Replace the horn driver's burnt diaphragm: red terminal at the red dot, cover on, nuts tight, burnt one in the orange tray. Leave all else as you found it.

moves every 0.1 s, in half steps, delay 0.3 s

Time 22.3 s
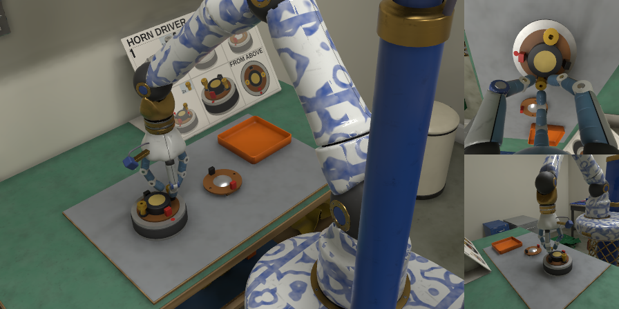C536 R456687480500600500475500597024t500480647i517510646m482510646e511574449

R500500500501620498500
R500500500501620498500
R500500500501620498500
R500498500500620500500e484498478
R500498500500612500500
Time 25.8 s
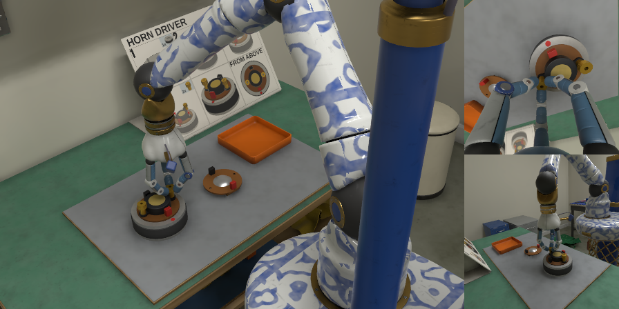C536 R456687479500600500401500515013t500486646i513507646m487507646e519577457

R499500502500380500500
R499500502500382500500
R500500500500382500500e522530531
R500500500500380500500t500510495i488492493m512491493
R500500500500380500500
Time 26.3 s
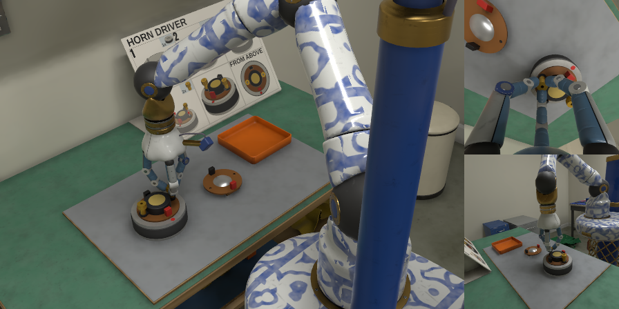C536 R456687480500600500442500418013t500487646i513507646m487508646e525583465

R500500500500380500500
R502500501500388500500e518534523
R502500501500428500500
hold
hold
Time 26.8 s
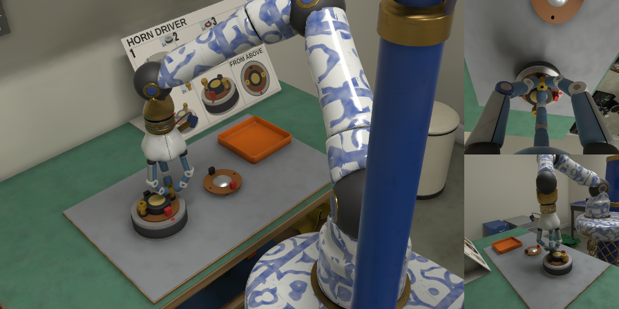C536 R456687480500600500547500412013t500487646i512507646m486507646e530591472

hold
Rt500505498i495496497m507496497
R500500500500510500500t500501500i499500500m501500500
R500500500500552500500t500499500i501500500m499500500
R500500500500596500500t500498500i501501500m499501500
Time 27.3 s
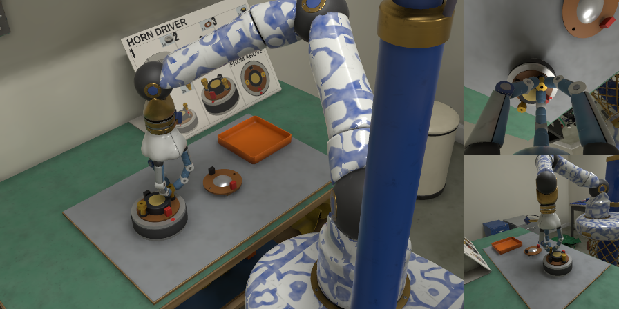C536 R456687480500600500572501431013t500487646i512507646m486507646e531594474

R500500500500616500500t500498499i502501499m498500499e484470478
R500498500500620500500t500497499i502502499m498500499
R500498500500620500500t500497500i503502500m498501500
R500500500500620500500t500497500i502501500
R500500500500620500500e479476475
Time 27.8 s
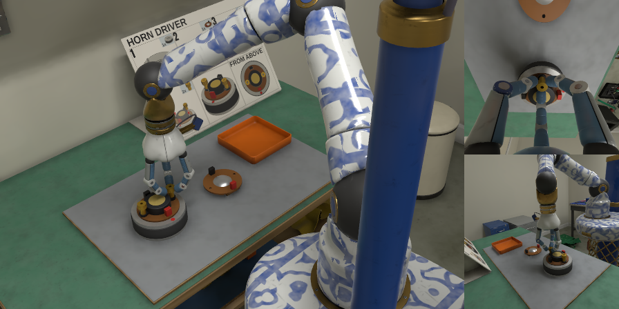C536 R456687480500600500511500401018t500484646i514508646m483508647e529589471

R500498500500620500500i501501501m500501500
R500498500500620500500t500499501
R498498499500620500500
R500500500500620500500e479482475
R500500500500620500500
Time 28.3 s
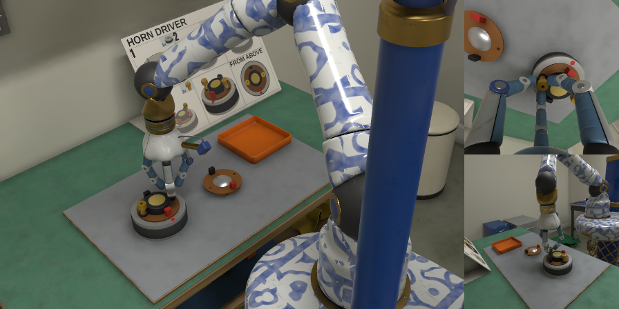C536 R456687480500600500416500446024t500481646i517510646m482510647e523582463

R500500500500620500500
R501498498500620500500
R500498500500620500500
R500500500500620500500
R500500500500618500500e481492479
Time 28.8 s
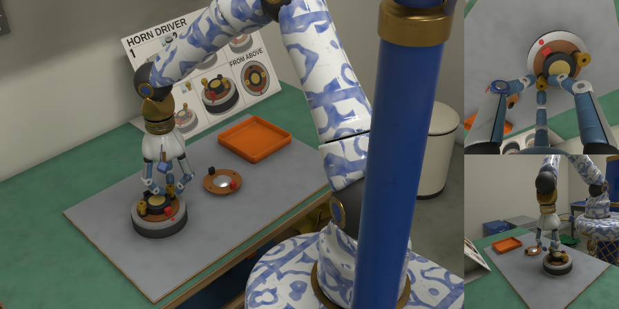C536 R455687480500600500414500552025t500480647i517510647m482510647e517576456

R500498500500620500500
R500498500500620500500
R500500500500620500500
R500500500501620498500
R501500498501620498500
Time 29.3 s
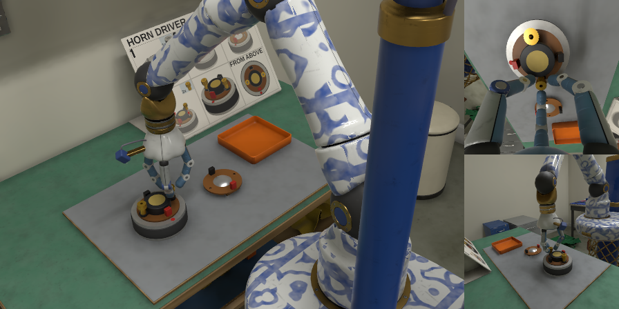C536 R456687480500600500508500600025t500480647i517510647m482510647e511573448

R500500497500620500500e481496479
R500500500500620500500
R502500501500620500500
R500498500501612498500
R500498500501570498500
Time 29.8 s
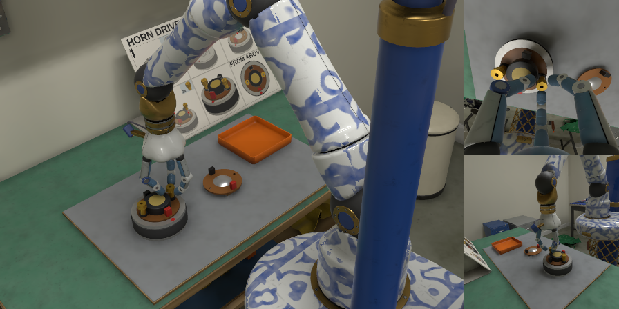C536 R456687480500600500593500537025t500480647i517510647m482510647e505572441

R500500500500526500500
hold
hold
R500500500500496500500t500504500i498498500m503499500
Rt500506500i496497500m505498500
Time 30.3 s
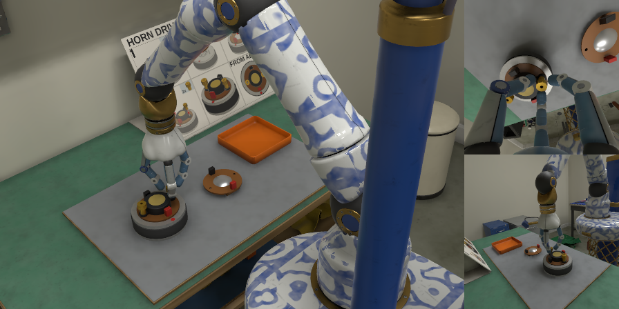C536 R456687480499600500596500472025t500480647i517510647m482510647e501571437

R500498500500496500500t500506500i496497500
Rt500506500i495497500m505497500
R500500500500496500500t500501500i495497500m501499500
R500500500500488500500t500505497i495497497m505497497
R500500500500450500500t500509495i490494494m511494494
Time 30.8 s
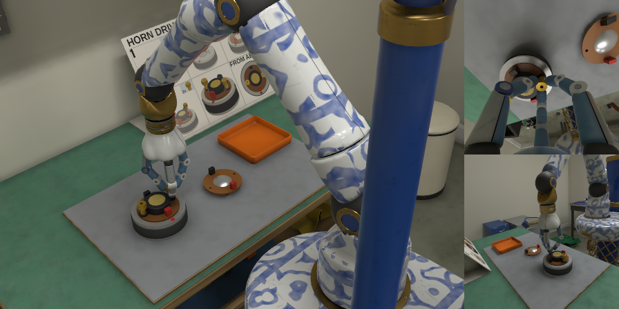C536 R456687480500600500597500475016t500485647i514508647m486509647e501571437

R500500500500406500500m511494494e521502523
R501498498500384500500m511494494
R501498498500380500500t500510495i490493493m512493493
R502500501500382500500t500511495i488493493m513493493
R502498501499382502500t500511494i487493492m514493492
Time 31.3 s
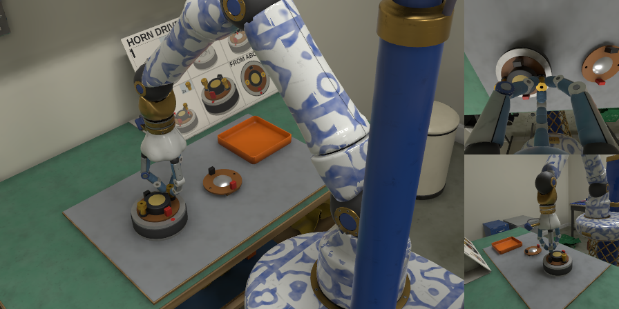C536 R456687480500600500597500523013t500486647i513507647m486508647e503572439

R502498501499380502500i488493493e527504530
R502498501500380500500
R502498501500380500500t500511495
R502498501500380500500
R502498501499380502500
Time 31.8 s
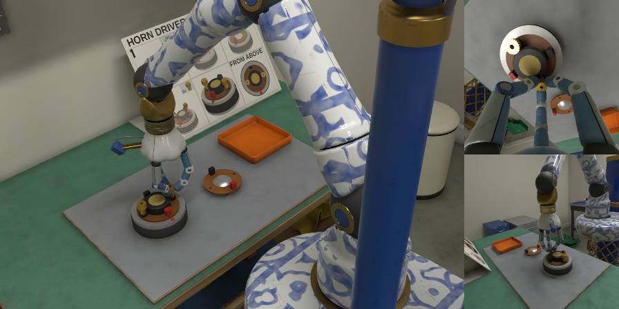C536 R455687479500600500524500597013t500486646i512507646m487507646e509572446

R502498501500382500500e528514533
R502498504500382500500
R500498503500380500500
R500498503500380500500
R500498503498380499500
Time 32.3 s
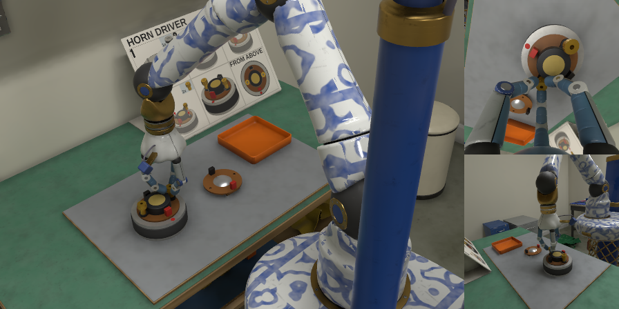C536 R456687479500600500424500565013t500486647i513507646m487507646e515575453

R500498503498380499500
R500500503500382500500e526524532
R500500503499382502500
R499498502499380502500
R499498502500380500500
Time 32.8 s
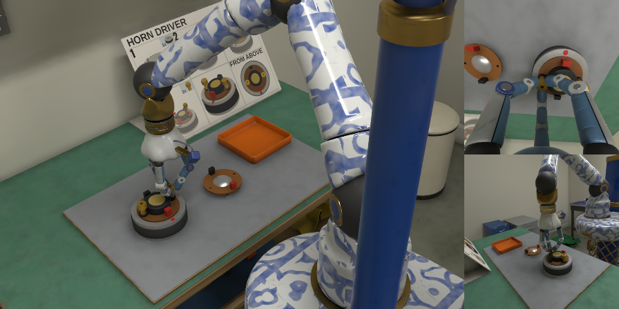C536 R456687479501600500408501461013t500487647i513507646m488508646e521579461

R500498500500380500500i486493492m512491493
R500500500500380500500e523532529
R500500500500380500500
R500498500500380500500
R500500500500390500500
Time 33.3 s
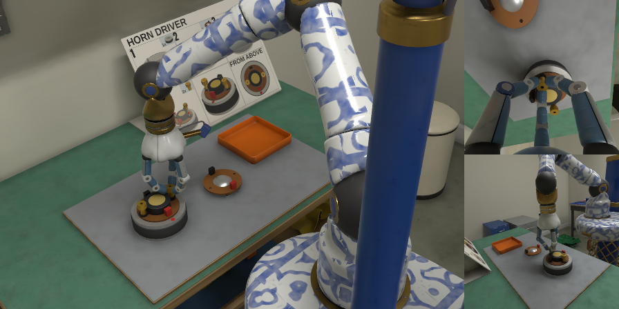C536 R456687480500600500493500400013t500487646i513508646m487508646e527586468

R500500500500430500500i489492493m515493492e511522516
R500498500500474500500
hold
hold
hold
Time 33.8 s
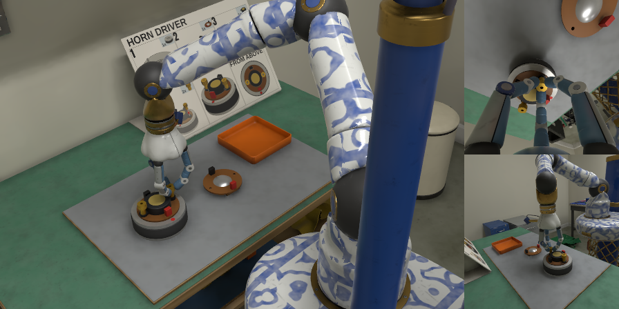C536 R456687480500600500572500430012t500487646i512507646m486507647e531594474

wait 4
Rt500505497i494497497m508496496
R502498501500510500500t500501500i499500500m501500500
R502498501500552500500t500499500i501500500m499500500
R501498498500594500500t500498500i501501500m499501500
R501498498500616500500i502501499m499500499e484470478
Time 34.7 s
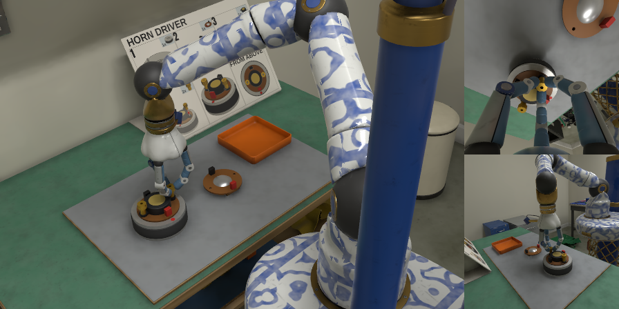C536 R456687480500600500571500430013t500487646i512507646m486508647e531594474

R500500500500618500500t500497499i502502499m498500499
R500500500500620500500t500497500i503502500m497501500
R500498500500620500500t500496500m498501500
R500498500500620500500e480474473
R500500500500620500500
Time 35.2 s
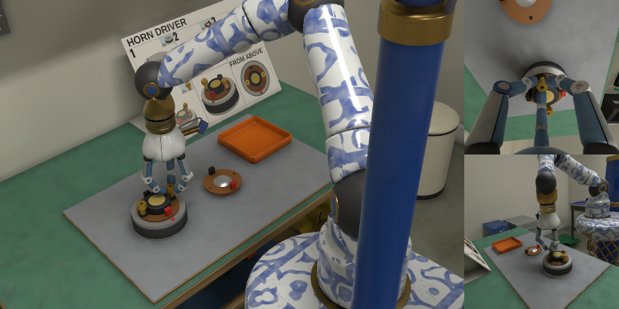C536 R456687480500600500489500401019t500483646i515509645m483509646e528588470

R500500500500620500500t500499500
R498498499500620500500i501500501
R500498500500620500500e479482475
R500498500500620500500
R500500500500618500500
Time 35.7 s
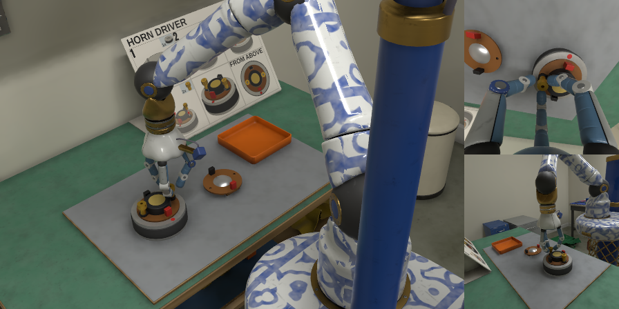C536 R456687480500600500406500466024t500480647i517510646m482510646e522580462

R500500500500618500500
R500498500500620500500
R500498500500620500500
R500500500500620500500e481492476
R500500500500618500500
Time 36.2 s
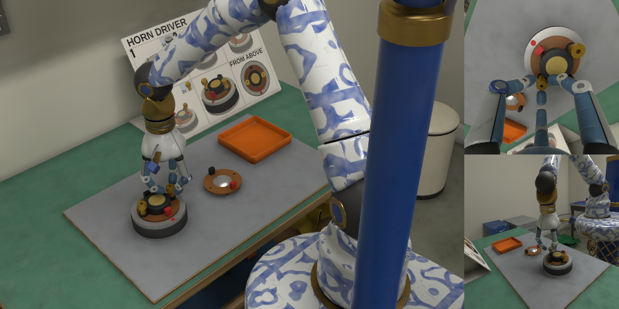C536 R456687480500600500427500569025t500480647i518510647m482510646e516575454

R501500498500620500500
R500498497500612500500
R500498500500570500500
hold
R500500500500504500500
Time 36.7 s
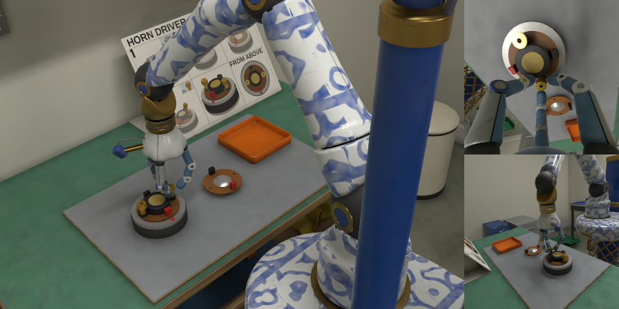C536 R456687480500600500529500596025t500480647i518510647m482510646e510573447

hold
R500500500
hold
hold
R500500500500498500500t500505500i495498500m504498500
R500500500500496500500
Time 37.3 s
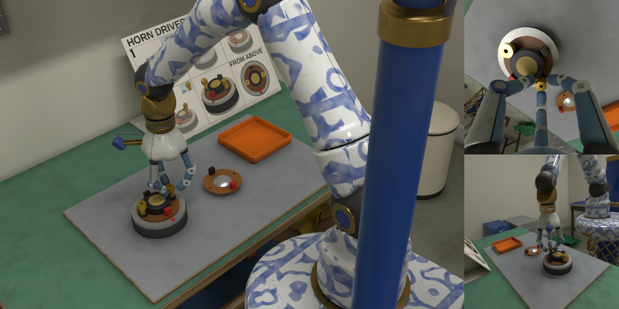C536 R456687480500600500548500588025t500480647i518510647m482510646e508572445

R500500500500496500500t500505500i495498500m504498500
Rt500500499i495497500m504498500
R500500500500496500500t500499500i495497500m504498500
R500500500500488500500t500503499i498498499m502499499
R501500498500450500500t500508497i493496495m507496496
